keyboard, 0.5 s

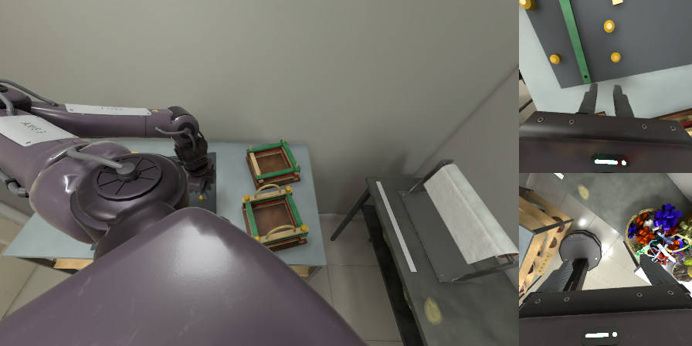R 471 281 -128, 0 100 0, 64 0 -77, 110. L -183 601 387, 0 100 0, 16 0 99, 26. Base. Head 50 52. Camera 696, 0 79 62, 100 0 0

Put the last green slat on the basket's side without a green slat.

L> a74 f34 s50 q14
